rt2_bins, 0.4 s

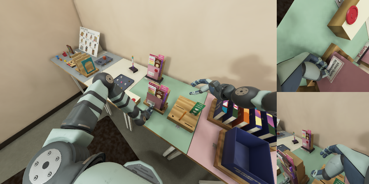R 547 -91 313, 9 66 -75, 100 -8 5, 50, tips 12 8 104, 20 70 105, 5 71 105, -9 34 55. L 542 97 53, 97 -25 6, -8 -6 99, 0, tips 12 -33 104, 20 -43 105, 5 -41 105, -9 -36 47. Base. Camera 127 30 673, 61 26 -75, 39 -92 0

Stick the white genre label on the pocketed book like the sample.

0 128 128 128 128 128 128 96 128 128 128 128 128 128 128 128 128 128 128 128 131 127 128 131 128 128 254 128 128 128 128 128 128 128 128 128 128 128 128 128 128 128
